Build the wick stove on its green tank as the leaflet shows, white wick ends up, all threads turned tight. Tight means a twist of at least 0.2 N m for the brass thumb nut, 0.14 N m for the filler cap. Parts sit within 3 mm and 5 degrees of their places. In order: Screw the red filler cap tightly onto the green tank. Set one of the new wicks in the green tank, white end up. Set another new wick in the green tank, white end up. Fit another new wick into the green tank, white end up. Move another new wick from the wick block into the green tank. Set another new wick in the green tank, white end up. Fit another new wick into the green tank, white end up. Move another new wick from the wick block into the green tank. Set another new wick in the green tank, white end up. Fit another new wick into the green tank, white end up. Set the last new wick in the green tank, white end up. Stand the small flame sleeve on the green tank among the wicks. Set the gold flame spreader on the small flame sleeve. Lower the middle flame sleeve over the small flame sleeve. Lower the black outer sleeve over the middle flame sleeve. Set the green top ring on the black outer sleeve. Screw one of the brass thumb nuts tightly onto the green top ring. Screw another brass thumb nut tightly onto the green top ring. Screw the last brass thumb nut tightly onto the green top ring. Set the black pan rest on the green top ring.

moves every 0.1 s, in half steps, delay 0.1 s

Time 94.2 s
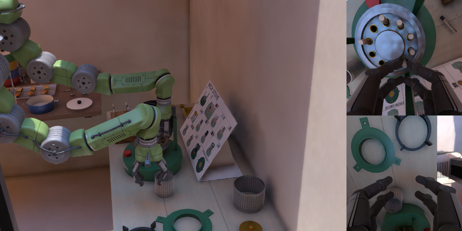C529 R477718531500600500400500496046t518469647i518531647m482531646r482469646e402675523 L488723613500600500527500596005t518511646i518490646m482493644r482505644e410657615

L497494500t500501500i500499500m500499500r500501500
L496480501t500502500i500498500m500498500r500502500
L495464506t500500499i500501500m500500499r500500499
L485460523500504500500t500503500i500498500m500497500r500503500
L473464544500506500500t500504500i500495500m500494501r500508501
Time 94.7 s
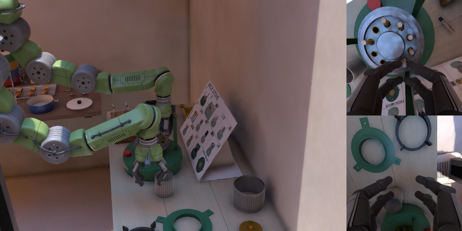C529 R477718531500600500400500496046t518469647i518531647m482531646r482469646e402675523 L488720614500600500527500596009t518513646i518487646m482491644r482507644e410656615

L459470569500510500500t500505501m500493502r500510502
L449472589500512500500i500496500m500494502r500508502
L443476598500514503500m500496502r500505502
L444480600500514503500m500497501r500503501
L444492600501514502500t500501500i500499500
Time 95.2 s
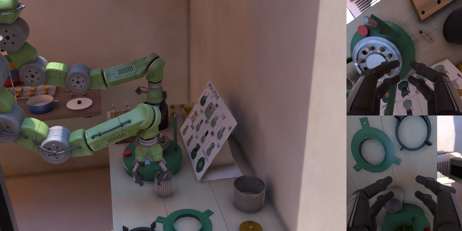C529 R476718531500600500400500496046t518469647i518531647m482531646r482469646e402675523 L478712632501600500536500593019t518518646i518483646m482483646r482516646e401658623

L444506600501514502500
L445518597501514502500
L445524597501514502500
L445526597500514500500
L445526597500512500500
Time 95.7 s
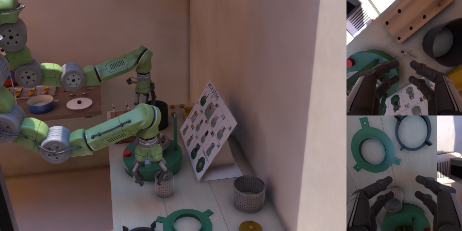C529 R477718531500600500400500496046t518469647i518531647m482531646r482469646e402675523 L464714658500600500547500588021t518519646i518482646m482482647r482518646e392661632

L445526597503512500500
L446526596503514500500
L445526594500514500500
L447526593500514500500
L452528584503512500500
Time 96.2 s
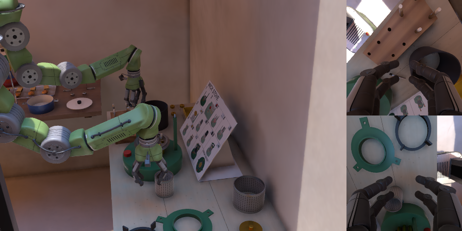C529 R476718531500600500400500496046t518469647i518531647m482531646r482469646e402675523 L450721683500600499558501582021t518519646i518482646m482482647r482518646e385663642

L459530569503510500500
L471534546
L484536522502502499500
L495524506
hold
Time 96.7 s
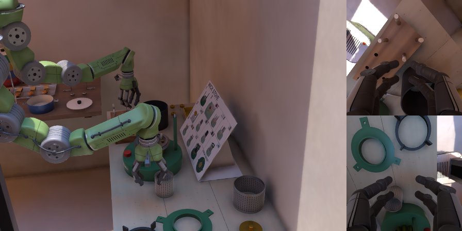C529 R476718531500600500400500496046t518469647i518531647m482531646r482469646e402675523 L442730699500600499564501577021t518519646i518482646m482482647r482518646e383665649

hold
L498496497
L498498497
L498508497
L498518494t500498500i500502500m500503500r500498500
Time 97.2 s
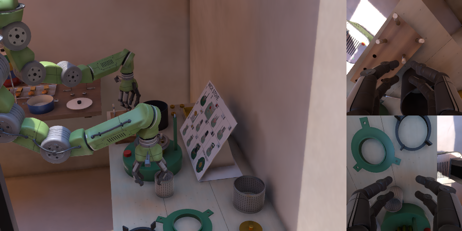C529 R477718531500600500400500496046t518469647i518531647m482531646r482469646e402675523 L442731699500600500564500577021t518519646i518482646m482482647r482518646e383665649

L498522494t500496500i500504500m500505500r500496500
L498520497t500496500i500504500m500505500r500496500
L499512498t500496500i500505500m500505500r500495500
L499504498t500496500i500505500m500505500r500495500
L497500500t500496500i500505500
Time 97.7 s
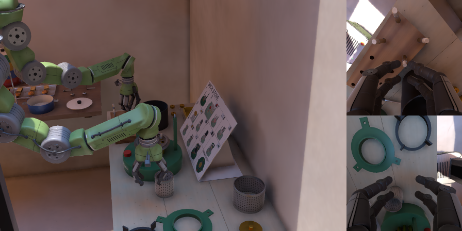C529 R477718531500600500400500496046t518469647i518531647m482531646r482469646e402675523 L442736699500600500564500577011t518514646i518486646m482487647r482513646e383667648

Lt500498500i500503499m500504499r500497499
Lt500495497i500508496m500508496r500492496
Lt500491496i500514494m500513494r500487494
Lt500490496m500512494
L499498498
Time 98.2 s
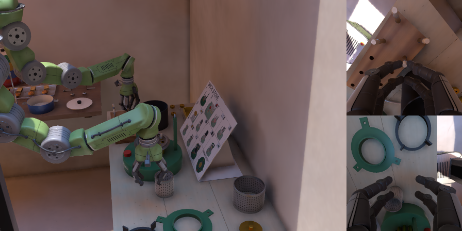C529 R476718531500600500400500496046t518469647i518531647m482531646r482469646e402675523 L442737699500600500564500577005t518511646i518490646m482494644r482507644e383667648

Lr500491496
Li500513494
L499498496
hold
hold
L499496498
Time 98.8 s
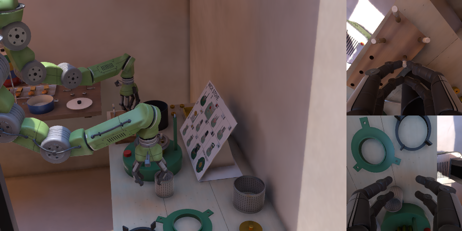C529 R477718531500600500400500496046t518469647i518531647m482531646r482469646e402675523 L442737699500600500564500577005t518511646i518490646m482495644r482506644e383667648

hold
hold
L498482497
L499462496500502500500
L499442488500504500500
L500432476500506500500
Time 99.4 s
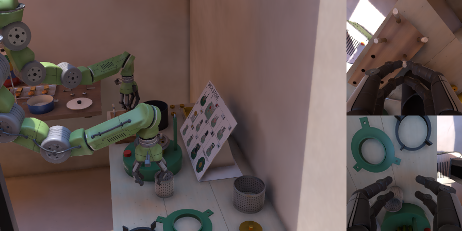C529 R477718531500600499400500496046t518469647i518531647m482531646r482469646e402675523 L442732698500600500564500577005t518511646i518490646m482495644r482506644e383666647

L503434450500512500500
L507444425498518501500
L510450409498524501500
L510450401498526501500
L509450400498526501500
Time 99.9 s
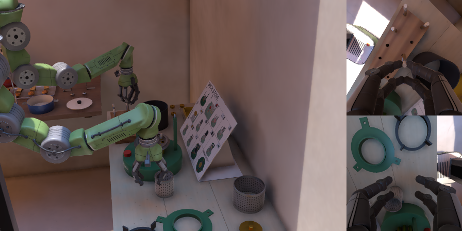C529 R476718531500600499400500496046t518469647i518531647m482531646r482469646e402675523 L444716682501600500575499566005t518511646i518490646m482495644r482506644e379664638

L510450401498526501500
L510450401498526501500
L509448404498526501500
L508448403498526501500
L510450401498526501500
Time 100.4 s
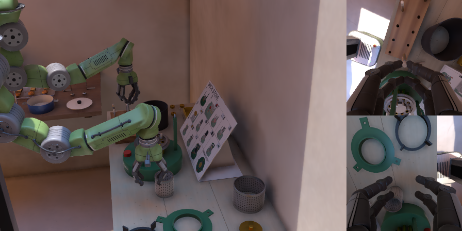C529 R477718531500600500400500496046t518469647i518531647m482531646r482469646e402675523 L446705660500600501587499550005t518511646i518490646m482495644r482506644e377660629

L510452401498526501500
L510454401498526501500
L510468399498526501500
L512482395500528500500
L521496396500528500500
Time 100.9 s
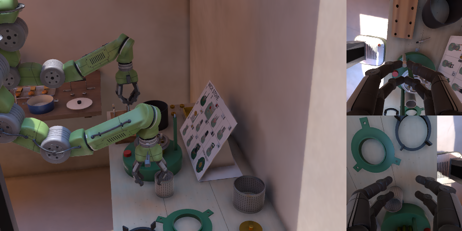C529 R477718531500600500400500496046t518469647i518531647m482531646r482469646e402675523 L449693634500600501596500528005t518511646i518490646m482495644r482506644e376653621

L530502399497528500500
L541510403497528500500
L547518409497528500500
L542538422499524498500
L533554436499518498500
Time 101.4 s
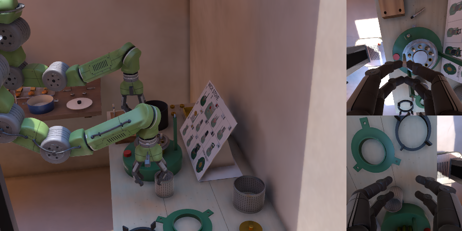C529 R477718531500600500400500496046t518469647i518531647m482531646r482469646e402675523 L458695608499600500600501503005t518511646i518490646m482495644r482506644e384653613

L519554461499510498500
L507542485499504498500
L499524498
L497508502
hold
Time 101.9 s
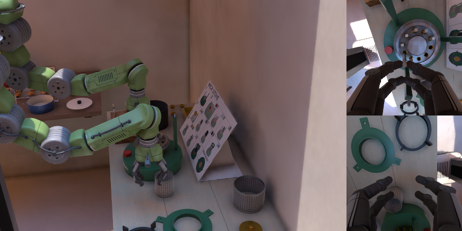C529 R477718531500600500400500496046t518469647i518531647m482531646r482469646e402675523 L463706598499600500600501493005t518511646i518490646m482495644r482506644e388659609

hold
hold
hold
hold
L498498504
hold
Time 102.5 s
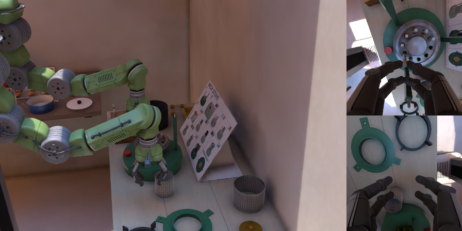C529 R477718531500600500400500496046t518469647i518531647m482531646r482469646e402675523 L463706598500600500600500494005t518511646i518490646m482495644r482506644e388659610

hold
L497500500
hold
L498500501
L500502503
L501506504
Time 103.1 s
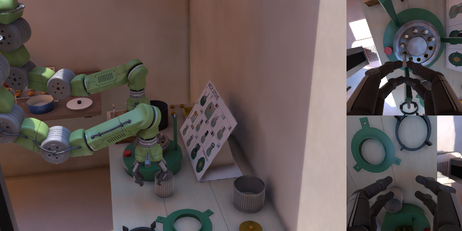C529 R477718531500600500400500496046t518469647i518531647m482531646r482469646e402675523 L463706599500600500600500494005t518511646i518490646m482495644r482506644e388659610

L500510503
L498514501
L497518500
L497526500
L496538501
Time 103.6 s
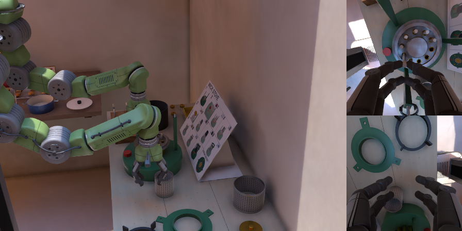C529 R477718531500600500400500496046t518469647i518531647m482531646r482469646e402675523 L464710599500600500600500494005t518511646i518490646m482495644r482506644e388661610

L496548501
L497552502
L497542502
L497526502
L497510500
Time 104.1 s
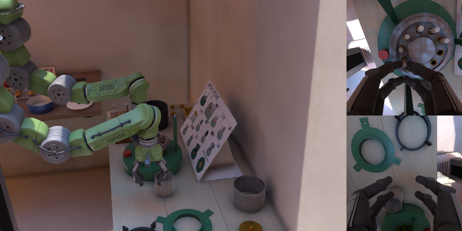C529 R477718531500600500400500496046t518469647i518531647m482531646r482469646e402675523 L463721599499600500600501494005t518511646i518490646m482495644r482506644e387666610

L497502500
hold
hold
hold
L497500502t500495498i500506498m500505498r500495498
Lt500499500i500501500m500501500r500499500
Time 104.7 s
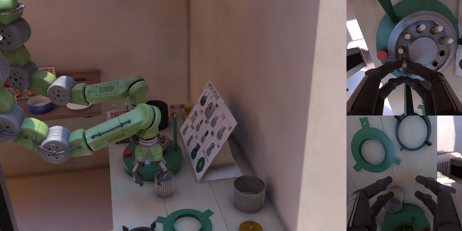C529 R477718531500600500400500496046t518469647i518531647m482531646r482469646e402675523 L463723599500600500600500494005t518511646i518490646m482495644r482506644e387667610

Lt500501500i500499500m500499500r500501500
L497496500t500502500i500499500m500498500r500502500
L497480500t500502500i500498500m500498500r500502500
L497464502t500499500i500501500m500501500r500499500
L482458513t500504500i500496500m500495500r500505500
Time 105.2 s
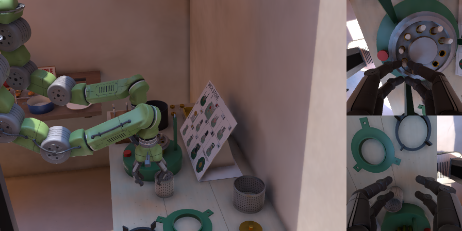C529 R477718531500600500400500496046t518469647i518531647m482531646r482469646e402675523 L463722599500600500600500494009t518513646i518488646m482492645r482508645e387667610

L462464525t500505500i500495500m500492501r500507501
L436472544m500491501r500508501
L418478557m500493501r500506501
L408484564t500501500i500498500m500496501r500504501
L412486569
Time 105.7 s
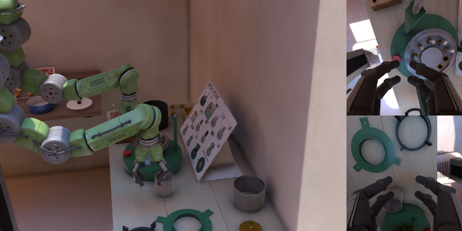C529 R477718531500600500400500496046t518469647i518531647m482531646r482469646e402675523 L452713608501600500600499494019t518518647i518483646m482484646r482516645e376666614

L432490579
L453496591
L466508599m500499500
L472522604
L475528608
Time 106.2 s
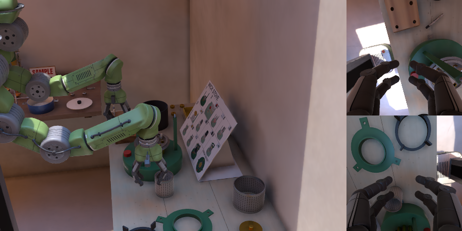C529 R476718531500600500400500496046t518469647i518531647m482531646r482469646e402675523 L436712629500600499600500494020t518518647i518482646m482482646r482518646e361666618

L472528607
L470528608
L472526607
L473528606
L473528606
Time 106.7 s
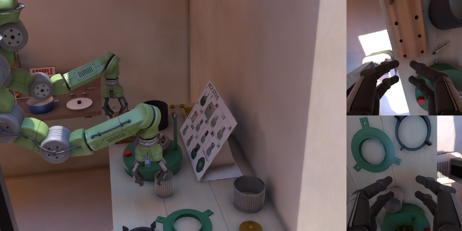C529 R476718531500600500400500496046t518469647i518531647m482531646r482469646e402675523 L429719657500600499600500494020t518518647i518482646m482481646r482518646e361668624

L473528606
L473526606
Re503502500 L474526600e519490543
L476524589
L483524565
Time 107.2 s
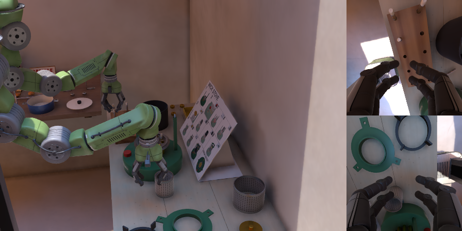C529 R477718531500600500400500496046t518469647i518531647m482531646r482469646e402675523 L422727687500600499600500494020t518518647i518482646m482481646r482518646e366667636

L490522537
L496512515
hold
hold
L498500497
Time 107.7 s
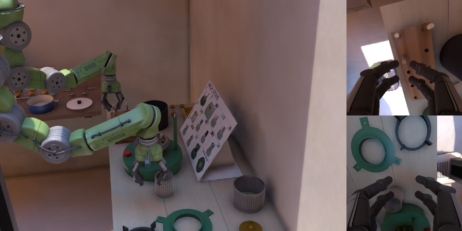C529 R477718531500600500400500496046t518469647i518531647m482531646r482469646e402675523 L421731694500600500600500494020t518518647i518482646m482481646r482518646e367668638

hold
L498510497
L496520495t500497500i500503500m500502500r500498500
L496524495t500495500i500505500m500504500r500496500
L499520498m500504500
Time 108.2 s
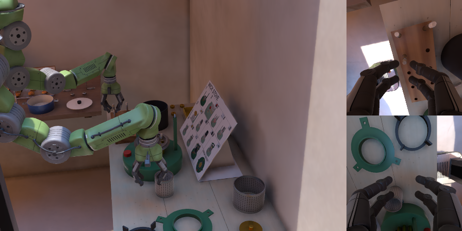C529 R476718531500600500400500496046t518469647i518531647m482531646r482469646e402675523 L421734693500600500600500494020t518518647i518482646m482482646r482518646e367669638

L499512498t500495500i500505500m500504500r500496500
L497506500t500496500i500505500m500505500r500496500
Lr500496500
Li500502499m500501499r500499499
Lt500495497i500507496m500506497r500495497
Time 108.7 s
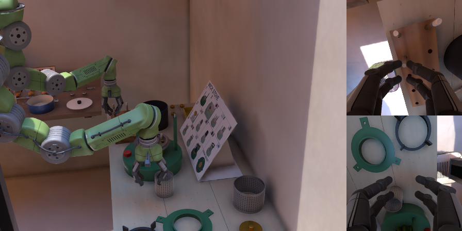C529 R477718531500600500400500496046t518469647i518531647m482531646r482469646e402675523 L421737694500600500600500494007t518511647i518488647m482488646r482512646e367670638

Lt500491496i500513494m500511495r500490495
Lt500490495i500514494m500512495r500489495
Li500514494
L499498498r500492497
hold
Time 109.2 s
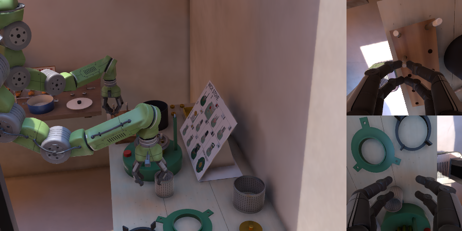C529 R477718531500600500400500496046t518469647i518531647m482531646r482469646e402675523 L421737694500600500600500494005t518510646i518489646m482494644r482506643e367670638

hold
L499498496
hold
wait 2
L497480500
L499458498
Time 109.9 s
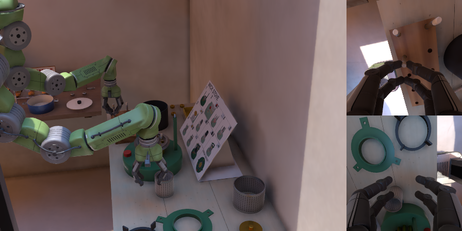C529 R477718531500600500400500496046t518469647i518531647m482531646r482469646e402675523 L421737693500600500600500494005t518510646i518489646m482494644r482506643e367670638

L506438488
L517428473
L532432449
L548442430
L556448417
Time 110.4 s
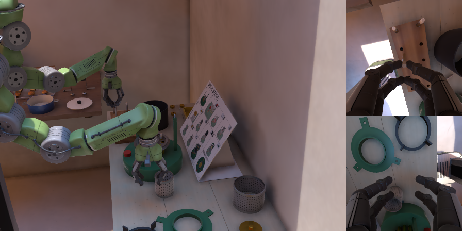C529 R476718531500600499400500496046t518469647i518531647m482531646r482469646e402675523 L425722688500600500600500494005t518510646i518489646m482494644r482506643e367666636

L559446415
L556448414
L555448416
L556448417
L558446416
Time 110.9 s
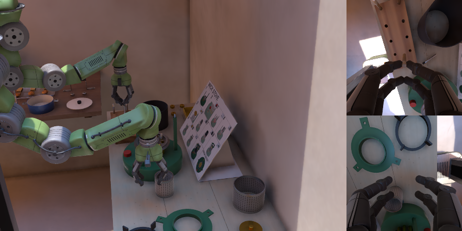C529 R477718531500600499400500496046t518469647i518531647m482531646r482469646e402675523 L440709666500600501600500494005t518510646i518489646m482494644r482506643e373661630

L558448416
L558448416499500498500
L559450415
L558456413
L560472409
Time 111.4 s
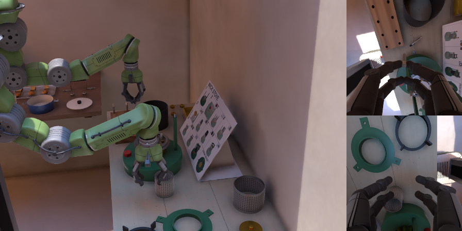C529 R477718531500600500400500496046t518469647i518531647m482531646r482469646e402675523 L455696644500600501600500494005t518510646i518489646m482494644r482506643e383653625

L562490408
L562508408
L563520410
L563524410
L560526412
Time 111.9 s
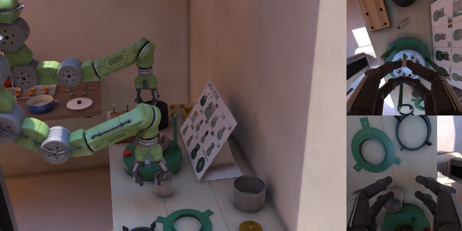C529 R477718531500600500400500496046t518469647i518531647m482531646r482469646e402675523 L472694620499600501600501494005t518510646i518489646m482494644r482506643e397651617

L551530423
L541536441
L522540466
L508540487
L498528501
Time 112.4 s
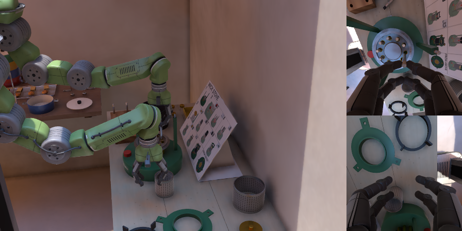C529 R477718531500600500400500496046t518469647i518531647m482531646r482469646e402675523 L484703602499600501600501494005t518510646i518489646m482494644r482506643e408651610

hold
hold
hold
hold
hold
hold
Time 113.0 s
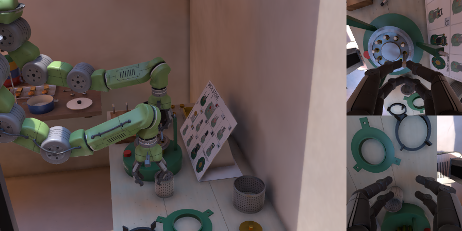C529 R477718531500600500400500496046t518469647i518531647m482531646r482469646e402675523 L484707602500600500600500494005t518510646i518489646m482494644r482506643e408653610

L496498505
hold
L497498502
hold
hold
L498502501
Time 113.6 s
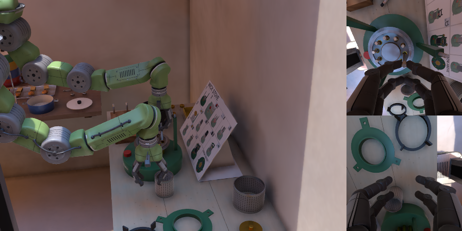C529 R477718531500600500400500496046t518469647i518531647m482531646r482469646e402675523 L484707603500600500600500494005t518510646i518489646m482494644r482506643e408653610

L500506503
L500508503
L498510501
L496516501
L496522501
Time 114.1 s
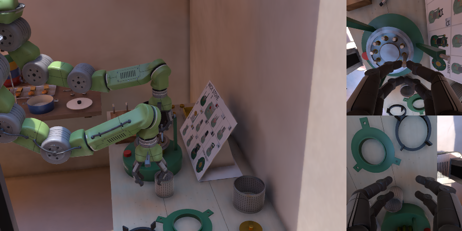C529 R477718531500600500400500496046t518469647i518531647m482531646r482469646e402675523 L485709603500600500600500494005t518510646i518489646m482494644r482506643e408654610

L496532501
L498542501
L498548501
L497546502
L497532502
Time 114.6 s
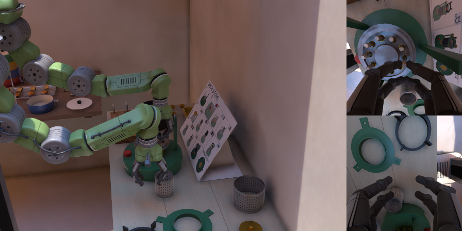C529 R477718531500600500400500496046t518469647i518531647m482531646r482469646e402675523 L485719603500600500600500494005t518510646i518489646m482494644r482506643e408657610

L498516501
hold
L496500501
hold
hold
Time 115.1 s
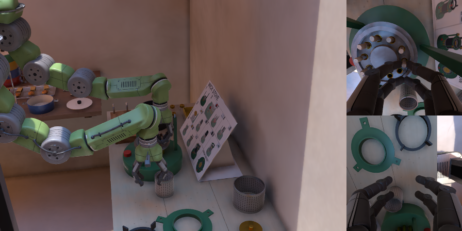C529 R477718531500600500400500496046t518469647i518531647m482531646r482469646e402675523 L485723603500600500600500494005t518510646i518489646m482494644r482506643e407659610

Lt500493497i500510496m500505498r500495498
L498500501t500498499i500504499m500502499r500498499
Lt500501500i500499500m500499500r500501500
L497494500t500501500i500499500m500499500r500501500
L496478501t500502500i500498500m500498500r500502500
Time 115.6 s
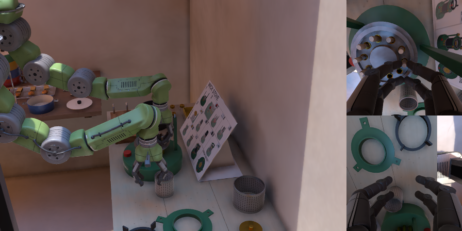C529 R477718531500600500400500496046t518469647i518531647m482531646r482469646e402675523 L485723603500600500600500494007t518512646i518488646m482493644r482507644e407659610

L497458502t500499500i500501500m500501500r500500499
L493430508t500502500i500497500m500497500r500503500
L489410515t500505500i500496500m500493501r500507501
L482408533500498500500t500506500i500495500m500492501r500508502
L473418554501496502500m500493502r500507502
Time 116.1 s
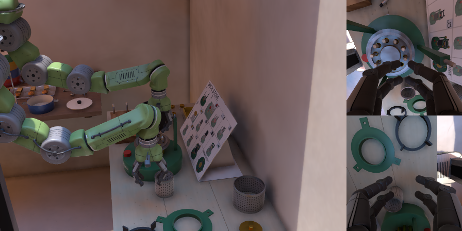C529 R477718531500600500400500496046t518469647i518531647m482531646r482469646e402675523 L484707605501600500600499494014t518515646i518485646m482488645r482512644e407656611

L462440577500496503500i500498500m500495501r500505502
L456460592500494503500m500497501
L453472601500494503500m500498501r500502501
L451476603501494502500
L451490603501494502500
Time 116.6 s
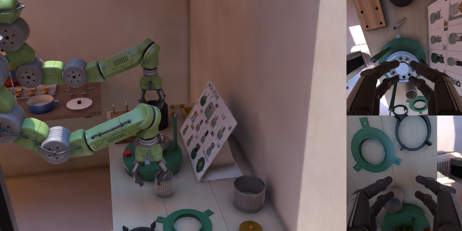C529 R477718531500600500400500496046t518469647i518531647m482531646r482469646e402675523 L473694629501600500600499499020t518518646i518482646m482482647r482518646e398652621

L451504603501494502500
L451522600501494502500
L453534596500494500500
L455544595500494500500
L455546595501494502500
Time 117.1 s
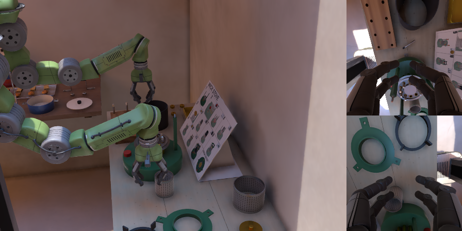C529 R477718531500600500400500496046t518469647i518531647m482531646r482469646e402675523 L463699652501600500600499504020t518518646i518482646m482482647r482518646e391655629

L457546593501494502500
L456546592500494500500
L456544592502494499500
L456544592503494500500
L456544592503494500500
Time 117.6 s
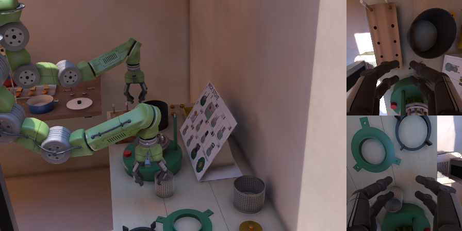C529 R477718531500600500400500496046t518469647i518531647m482531646r482469646e402675523 L452711677500600500600500509020t518518646i518482646m482482647r482518646e386661638

L457544591500494500500
L457544591502494499500
L457544591502494499500
L458542588502494499500
L462538580
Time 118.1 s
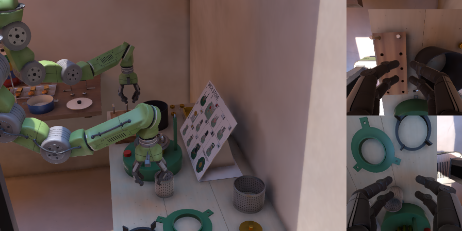C529 R477718531500600500400500496046t518469647i518531647m482531646r482469646e402675523 L441724701500600499599500515020t518518646i518482646m482482647r482518647e383663649

L471534556503496500500
L482528530
L493516510
L497504502502500499500
hold
